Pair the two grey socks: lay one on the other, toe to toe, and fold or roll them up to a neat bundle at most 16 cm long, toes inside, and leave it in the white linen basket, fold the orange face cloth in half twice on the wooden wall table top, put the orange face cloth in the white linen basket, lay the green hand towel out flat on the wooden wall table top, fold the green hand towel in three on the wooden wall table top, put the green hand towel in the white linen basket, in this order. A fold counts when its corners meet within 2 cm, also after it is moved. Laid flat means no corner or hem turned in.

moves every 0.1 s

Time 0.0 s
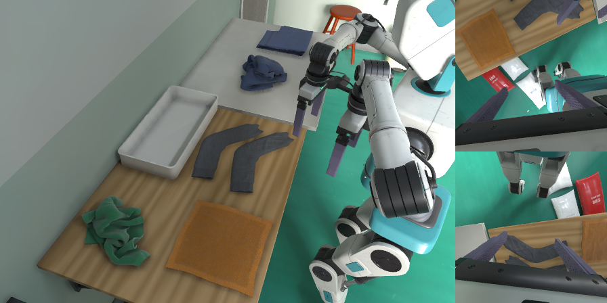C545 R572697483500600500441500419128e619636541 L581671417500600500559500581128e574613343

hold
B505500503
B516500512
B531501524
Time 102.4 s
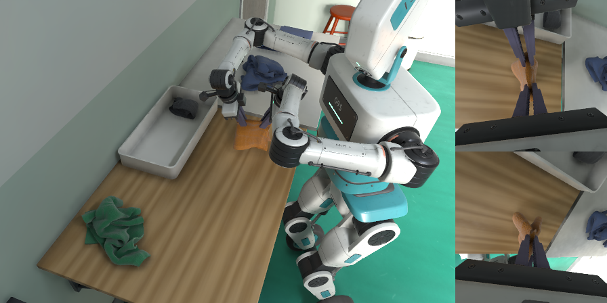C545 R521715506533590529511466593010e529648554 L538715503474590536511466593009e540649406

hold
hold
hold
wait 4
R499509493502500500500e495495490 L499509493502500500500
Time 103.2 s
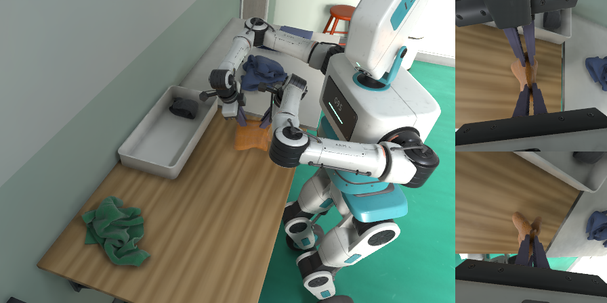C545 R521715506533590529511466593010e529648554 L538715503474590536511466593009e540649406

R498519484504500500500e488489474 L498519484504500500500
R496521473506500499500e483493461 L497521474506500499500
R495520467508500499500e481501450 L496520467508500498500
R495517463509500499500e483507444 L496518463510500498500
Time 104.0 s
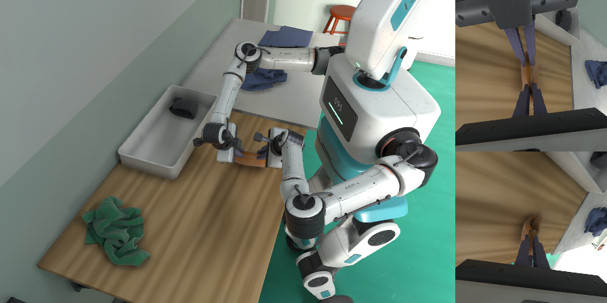C545 R518732479536578551509443582009e519652509 L535732476477579557510443582009e549667364

R495527469508500499500 L496526469509500499500
R495526471505500500500 L497526470506500499500
R495523472503499501500 L497523472
R495517475500499503500 L496517475501500500500
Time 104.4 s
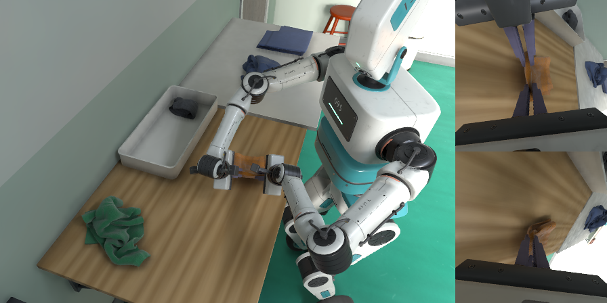C545 R516743465537573558508435576009e526665486 L533743463478573564509436576009e560673348

R496511479498499504517 L497511478500500500517
R497505488 L498506487
hold
L500500500500500500500
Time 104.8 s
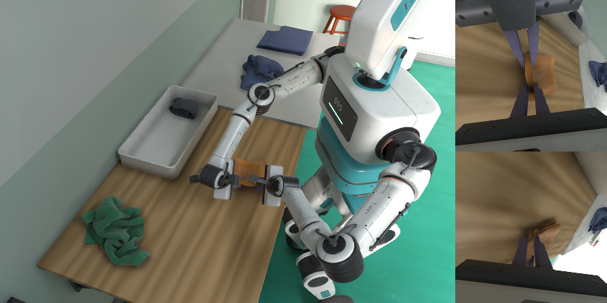C545 R516746459534575557510437577026e529668480 L533746457478573564509436576025e564672344

R500500500
hold
hold
hold
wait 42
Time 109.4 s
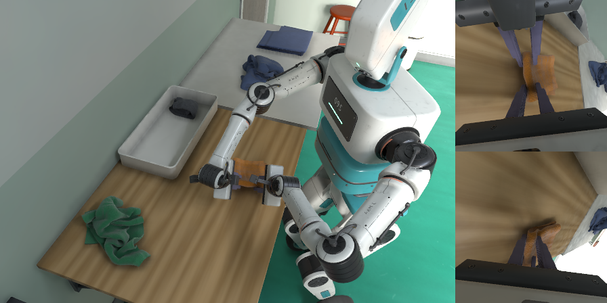C545 R516746459534575557510437577026e529668481 L533746457478573565509436576026e564672344

R500499499 L500499499e499495500
R499494492498500501500 L499493492498500500500
R498487485495500501500 L498486485495500501500
R498480484491500500500 L498481483491500501500
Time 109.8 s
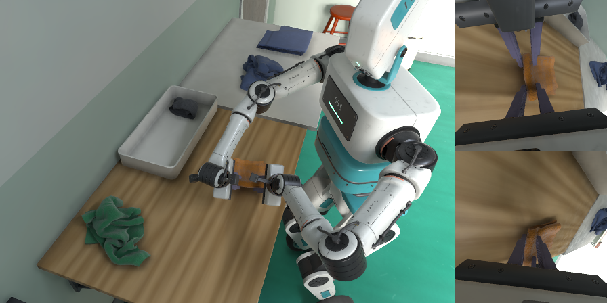C545 R515743456534577554510440579026e529666480 L532743454477575562509438578026e564667343

R498476487488500499500 L498476484487500501500
R498478494485500500500 L497477483485501500500
R500482501483500502500 L496481478486501499500
R502488510482500504500 L494487468489502497500
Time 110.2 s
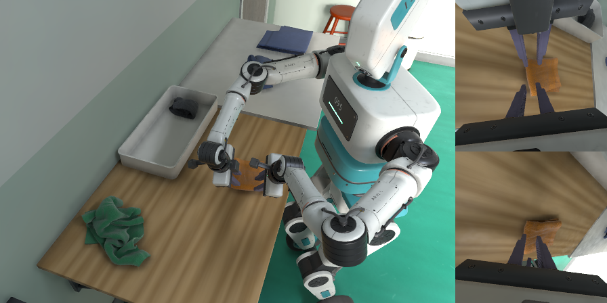C545 R515734453533587536510459591026e522655495 L531733445477586546510456589026e562653344

R505494518482499505503 L493492458492502494500
R506498522483499506500 L492494453494502493500
R507499522484499507527 L492494454494503493500
R510499522486499510500 L494495458493502494500
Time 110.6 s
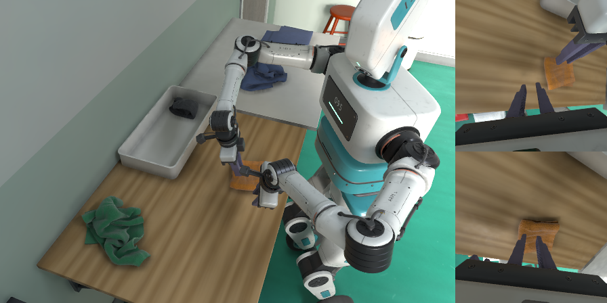C545 R517732462523597512512485598029e519648524 L528730426487592537510464593026e571647337

R513499523490499513540 L496497462493502495500
R515499521494499514534 L497499470494501496500e507494496
R515500516497499513500 L498500478495500497500
R510500510499499508500 L499500489
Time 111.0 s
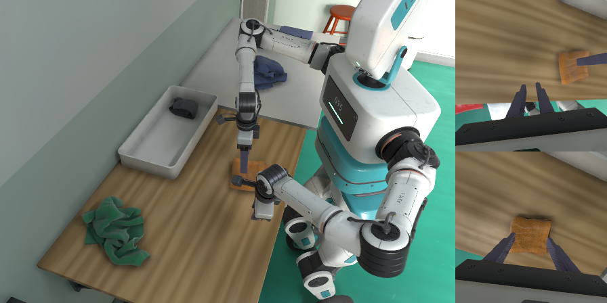C545 R522732470502600500512500599085e524643543 L527729412494595529509471595026e575645334

L500501497
hold
hold
R504500510501500500493 L501501510498500500503
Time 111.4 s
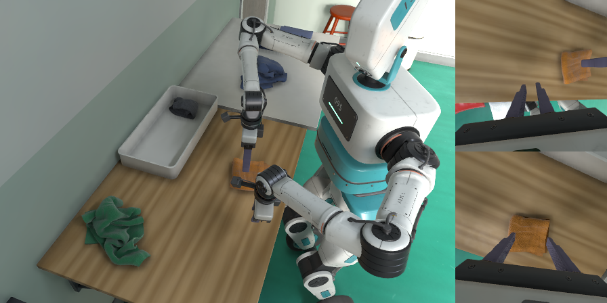C545 R523732471500600500511500599085e525643544 L527729411494596529509472596026e575645334

R509500523501500500481 L501503520496501499505
R513501536 L502504530495501498500
R516501543500500499468e524498543 L503505537495501497506
R518500546 L503505541494501497500
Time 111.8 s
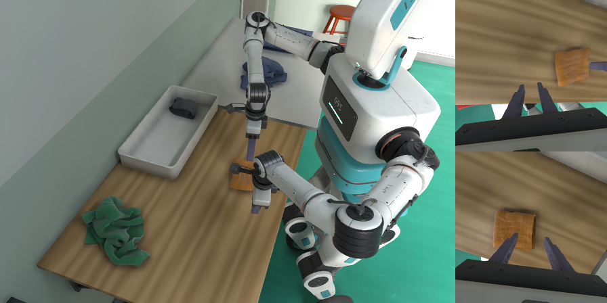C545 R528732486500600500511500599060e531643558 L528731424498598522510478597034e562643345

R519499547500500500482 L502505542494501498503e466492546
R518500548 L503506543494501498500
R518500547501500499494 L503506544494500498500
R517500544501500498500 L501506547494500499500
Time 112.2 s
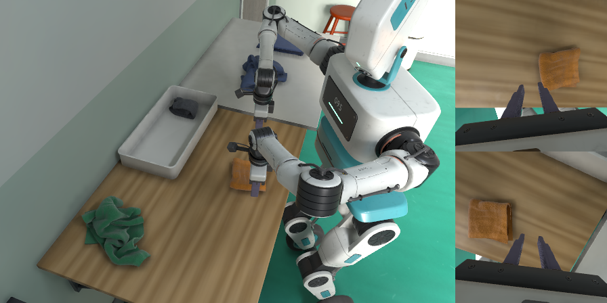C545 R536732507500600500511500599036e550647579 L529733443502599512510488599037e548641367

R516500541500500496500 L500506548495501500500
R514501537500500495500 L500506549496501501500
R512501534500500496500 L499506549496500501500
R511500531500500497500 L498507548496500502500
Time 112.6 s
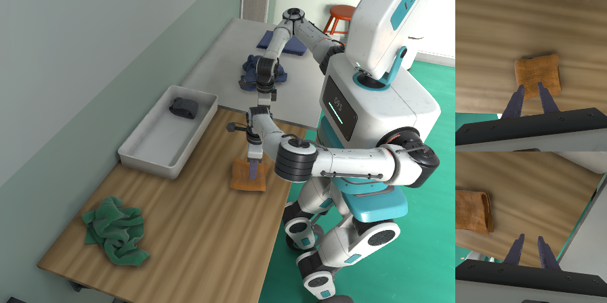C545 R542732524506600499511501599036e572654591 L528736464502600504510496599037e541644392

R510500528499500498500 L498510545497500502500e500507553
R507500519 L499517530498500501500
R503500509 L499523513499500501500
L499525503
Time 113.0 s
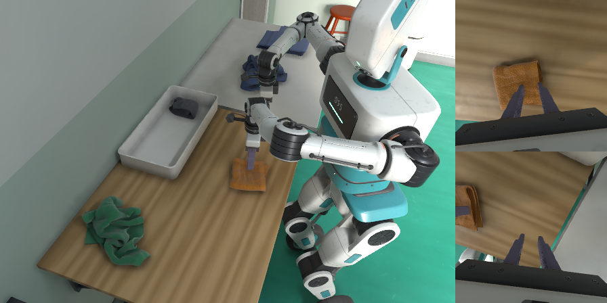C545 R545732532507600497511502599036e585658594 L527743478501600499510501599037e541649409

L499522500501500501495
L499514499
R500500500 L499506497500500500490
L499505495
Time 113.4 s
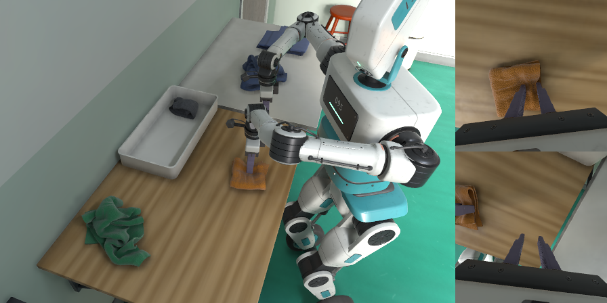C545 R545732532507600498511501599036e584658594 L527748478500600500510500599029e541652410

L499505494500500500490
L499505490500500500490
L499506488500500500490
L499506490499500500490
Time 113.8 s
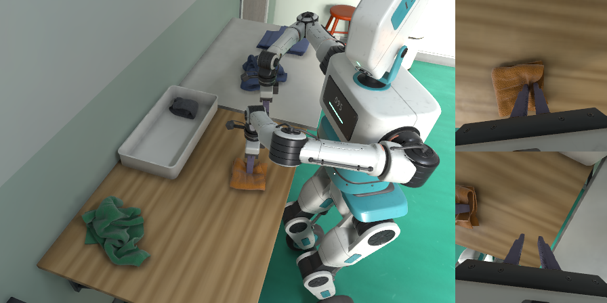C545 R545732532507600498511501599036e584658594 L527748476500600501510499599014e540651407

L500505494499500500493
L500505495499500499493
L500505496499500499495
L500506497499500500495
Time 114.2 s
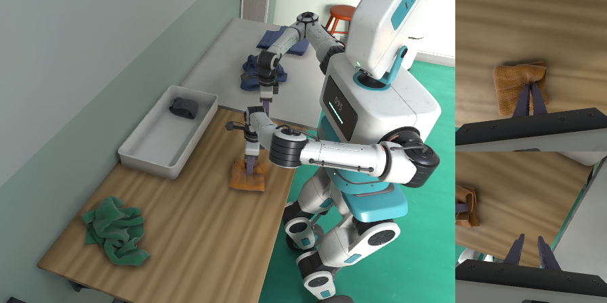C545 R545732532507600498511501599036e584658594 L527748475500600501510499599008e540651406

hold
L500504496
L499497492500501499500
L498487486502502499500
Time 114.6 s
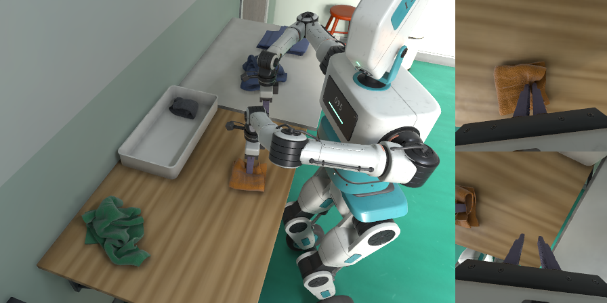C545 R545732532507600498511501599036e584658594 L527747474500600501511499599007e540651405

L495476478504502499500
L493469473505502498500
L492470468505502498500
L491475464505502498500
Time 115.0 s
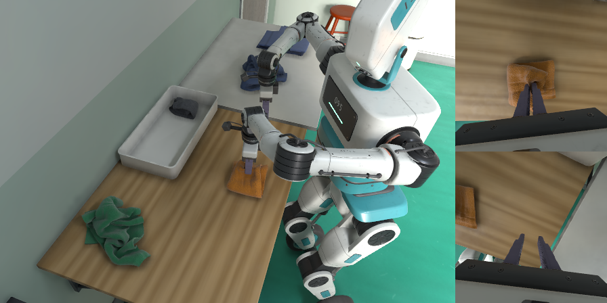C545 R545732532507600498511501599036e585658594 L524735462502600508514492599007e541644388

L490483460506503499500
L489491457506503499500
L489500456505502498500e515505456
L489507458505502498500e516508461
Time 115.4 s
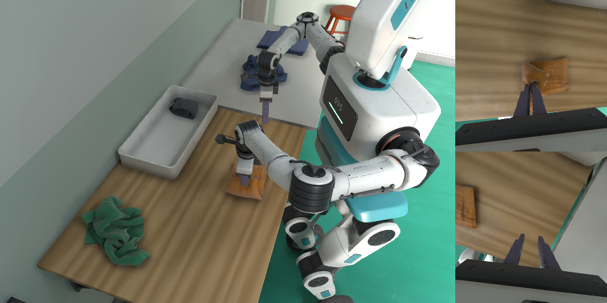C545 R545732532507600498511501599036e585658594 L520731444504599517517483597007e547644366

L490515461505502499500
L491521464505502499500
L492524471504502499500
L494524478504502500500
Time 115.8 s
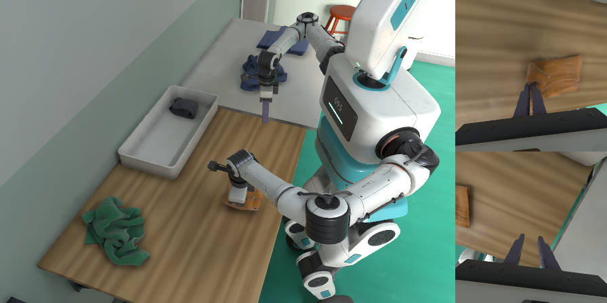C545 R545732532507600498511501599036e585659594 L516739428506597524520475595007e554652353

L496523483503502500500
L497520487503501500512
L498512492
L499504497501500500500
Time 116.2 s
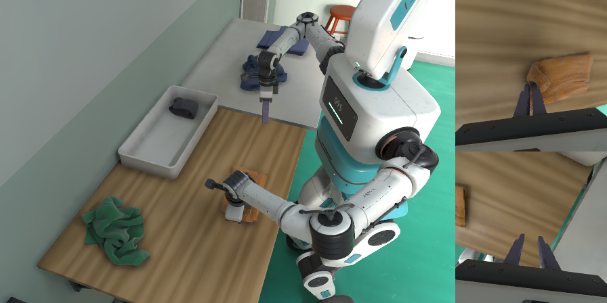C545 R545732532507600498511501599036e585659594 L514747422506596529522471593007e557657350

hold
L499500500499500500507
L498500492496500501500
L496499483494500502504
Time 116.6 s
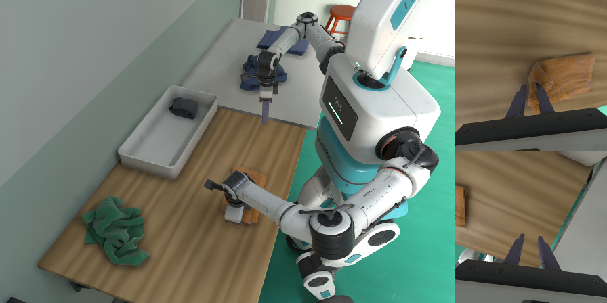C545 R545732532507600498511501599036e584659594 L514747421506596527522473594026e557657350

L494496478494500501500
R500500499 L494493476495500501500e504490495
R499501491 L499486480497500501500e507486492
R498502480501501499500 L507479486
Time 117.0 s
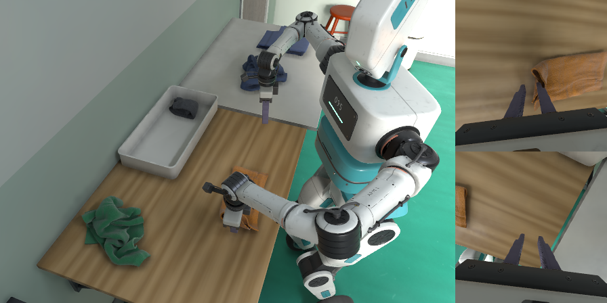C545 R545732531507600498511501599036e582657593 L513744411504598520522480595030e559652347

R496504468502501499500 L513480494498500500500
R495505459502501500500e439478479 L517484501497500501503
R494506454501502502500 L518492504494500501500
R493505451501503504500 L518499506492500501504
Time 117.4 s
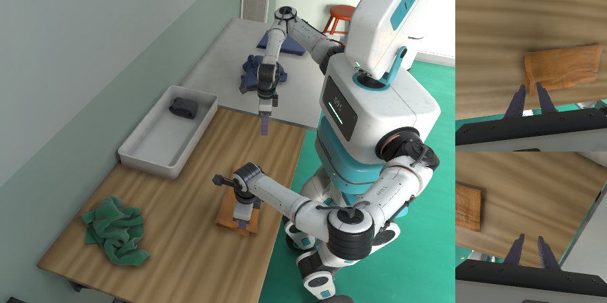C545 R543734514507600501513498599036e557649584 L519737410503599514523485596033e562647345

R494505450500503505500 L517502507492500502500
R494505451499503506500e451492454 L516502505492500502500
R495504458498503504500e464495461 L514501504493500501500
R496503469498502501500e477498471 L511501504495500501500
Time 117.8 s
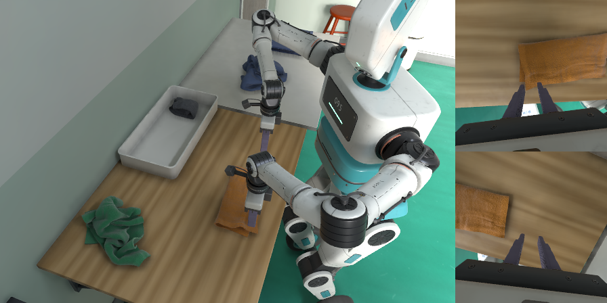C545 R541736493500600501518499598036e535645564 L526738413500600502523498597034e559644349

R497502483 L506501502
R499501494499501500500
hold
hold
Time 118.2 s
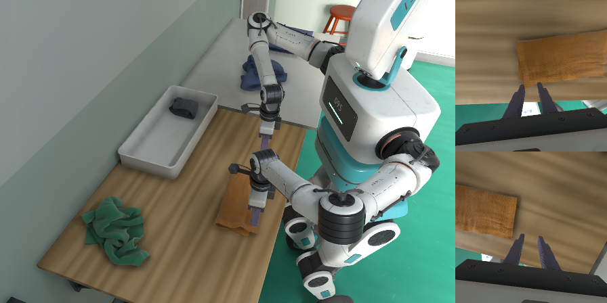C545 R540737489500600500519500598036e532645559 L528738413500600500523500597034e558643350

L501509501500499500500
L502517500500497500500
L503521499500497500500
L503522500500497500500
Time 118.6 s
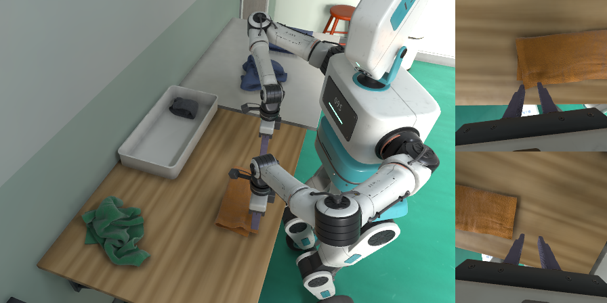C545 R540737489500600500519500598036e532645560 L529744413500600500520500598034e557647350

L503521500500497500500
L502519500500497500494e497507503
L502512500
L502507501500500500490
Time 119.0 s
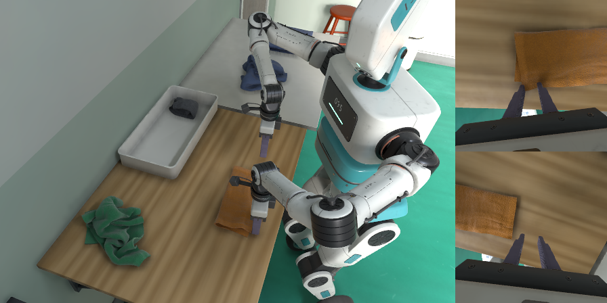C545 R541737489500600500519500598036e532645560 L529750414499600500516500599034e556649351

R499500500 L502507502500500499490
L502507502499500499490
L502507505499500499490
L503507507499500499491
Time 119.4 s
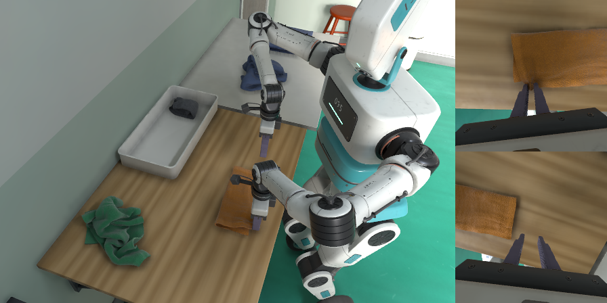C545 R540737489500600500519500598036e532645560 L530750415499600501516499599014e555650352

L502507506499500499493
L502506503
hold
hold
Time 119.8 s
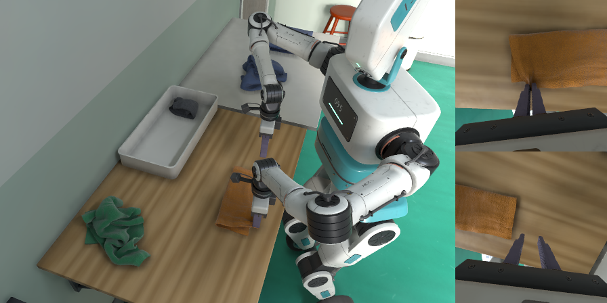C545 R540737489500600500519500598036e532645560 L530750417499600500515500599006e554650354

L502496502500502498500
L501484503500503498500
L497473504500503500500
L494465506500504500500
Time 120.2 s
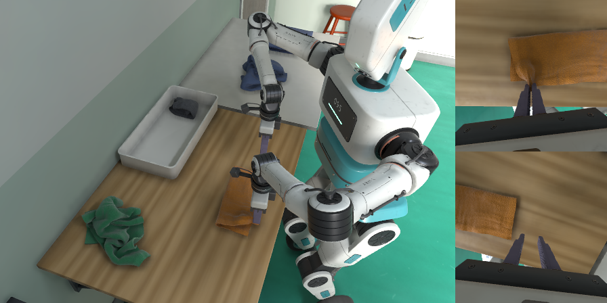C545 R540737489500600500519500598036e532645560 L529743418500600500519500598006e555646353

L490465509500504500500
L485467513500504500500
L481470517500504500500
L478475521500504500500e489488522
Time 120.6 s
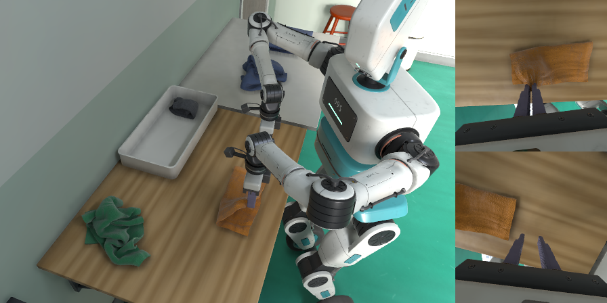C545 R540737489500600500519500598036e532645560 L523729423500600500525500597006e553640357

L475481523500504500500e487491527
L473486524500504500500
L472493525500504500500
L472499525500504500500
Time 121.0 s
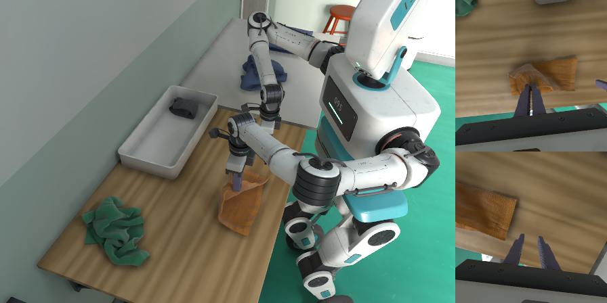C545 R540737489500600500519500598036e532645560 L511722434500600500531500595006e547638370

L475503522500504501500
L480503517500503501500
L489502509
hold
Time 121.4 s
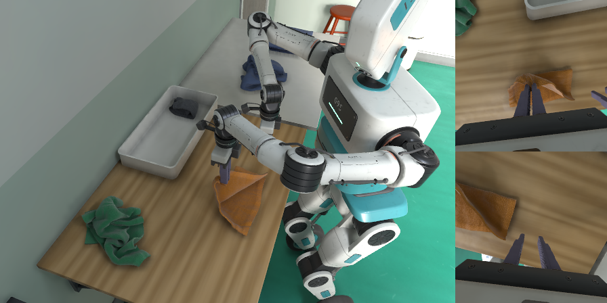C545 R540737489500600500519500598036e532645560 L503723441501600500535500594006e543641380

hold
hold
hold
hold
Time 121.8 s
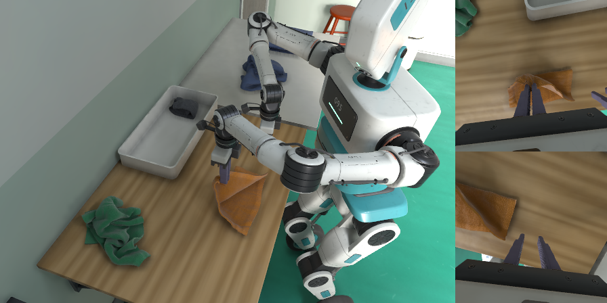C545 R540737489500600500519500598036e532645560 L503723441500600500535500594006e543641379

hold
hold
hold
hold
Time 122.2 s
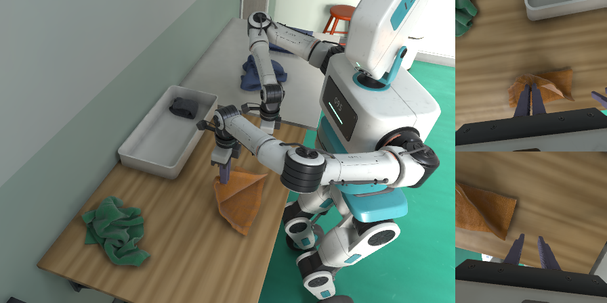C545 R540737489500600500519500598036e532645560 L503723441500600500535500594006e543641379

hold
hold
hold
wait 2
R501500496499494502500
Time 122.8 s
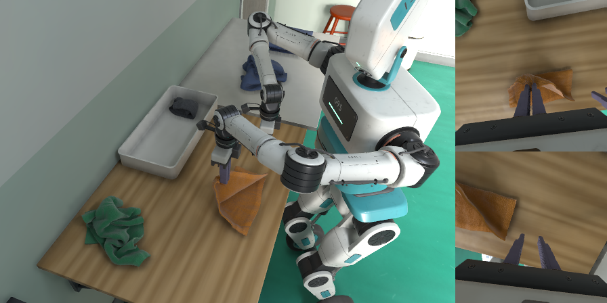C545 R540737489500600500519500598036e532645560 L503723441500600500535500594006e543641379

R502500491498487503500
R502501489497484504500
R502501488497483505500
R502501488498482505500
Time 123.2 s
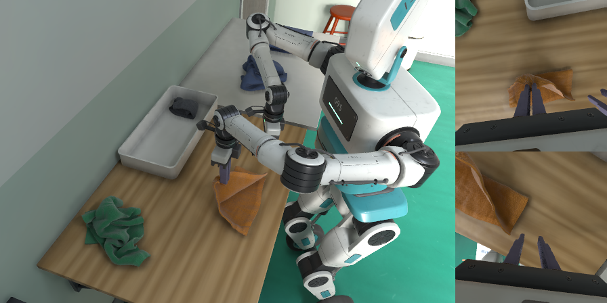C545 R541737484495600496497504600036e531646557 L503723441500600500535500594006e543641379

R502500488499482505503
R502500488499482504500e494496488
R502501488499482503504
R502501488500483503500
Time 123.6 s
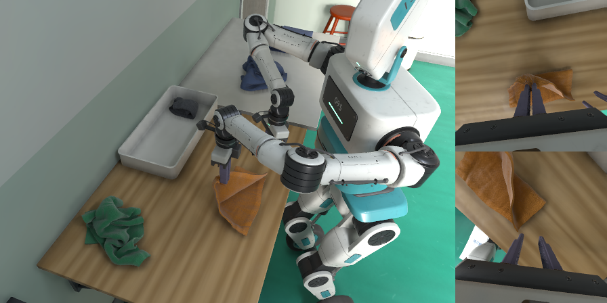C545 R542737479490599492469505595040e528645552 L503723441500600500535500594006e543641379

R502501487501483503500
R502501487501482504500
R501502488500483505500
R497509487498486506500
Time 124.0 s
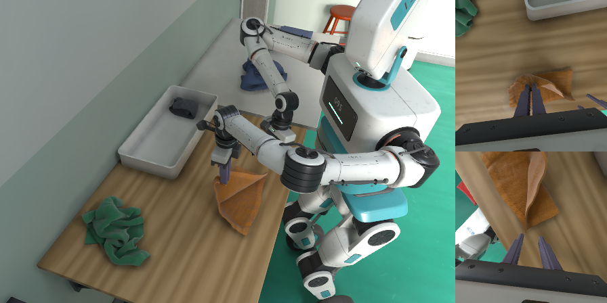C545 R543738473486599490444501583040e525645545 L503723441500600500535500594006e543641379

R492516486496490508500e494510490
R489519488496495507500
R490517490497499504490
R494510495
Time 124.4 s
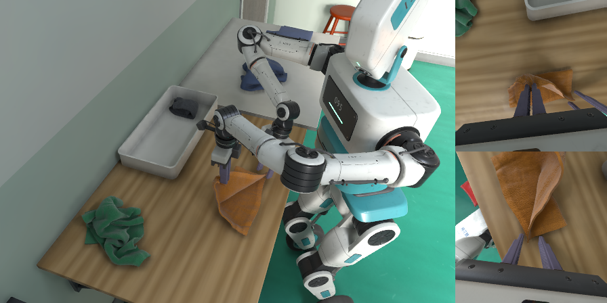C545 R539745468479596483437499578040e523650541 L503723441500600500535500594006e543641379

R498502499499500500481
R500500500
R500500500500500500479
hold
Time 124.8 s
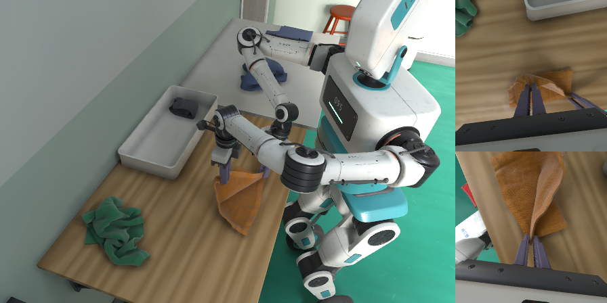C545 R539746468479596483437500577003e523651541 L503723441500600500535500594006e543641379

hold
hold
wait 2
R492492503500496500500 L496499496501500500500
R484483505501492499500 L492499492502500499500
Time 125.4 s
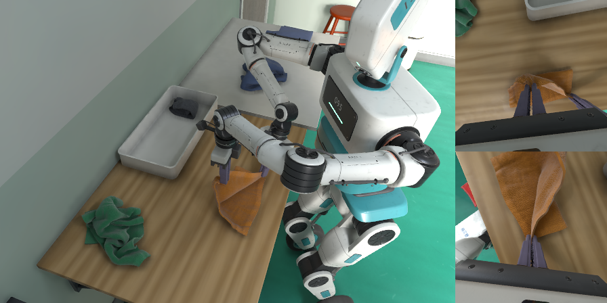C545 R537745468479596482435500576003e523649543 L502723440500600500535500594006e544641379

R479476506501489498500 L489498489502500499500
R476473507501488499500e515472524 L488498488502500499500
R475473509500487499500e518476524 L487498488502500499500
R473476509501486499500e516482521 L487499487502500500500
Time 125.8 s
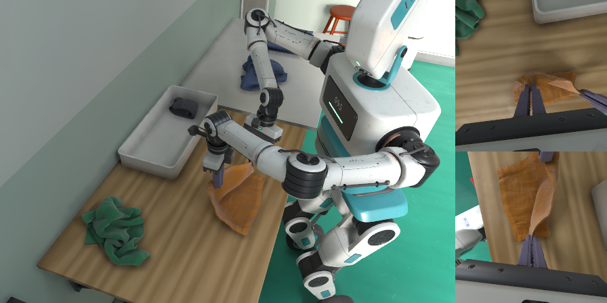C545 R527733471484597480423501563003e530638553 L497722435502600504535496594006e544643376

R470480509501486499500e513490516 L486500488502499500500
R467485510502486499500e508495510 L485502490
R465492512503486499500 L485505491500498500500
R465497512503486500500 L486507493500498500500
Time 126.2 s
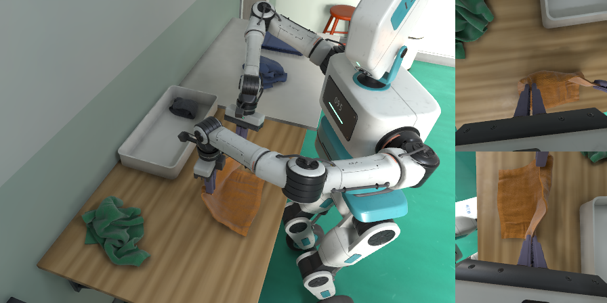C545 R513727475490597480411501546003e534635558 L491723430502600506533494594006e544645375

R469500510502488500500 L488506494500498500500
R474500508502490500500 L490505495
R485500505 L494503497
hold
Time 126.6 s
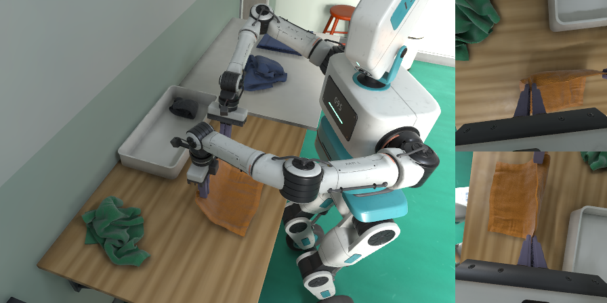C545 R502726479494598481406500533003e533637558 L487726428502600506531494595006e543647377

R500500500500499501500
hold
hold
R510503496 L509502496
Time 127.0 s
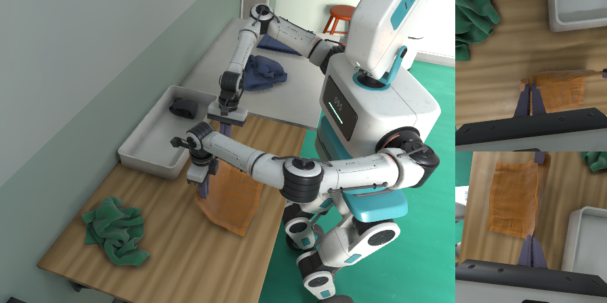C545 R502726479493598481405500532003e533637558 L487725428502600506531494595006e543647377

R521505492 L518505492
R528508488e497496493 L524508488500501500500
R530510487501500499500 L528510487
R531513487502500499500 L530513487
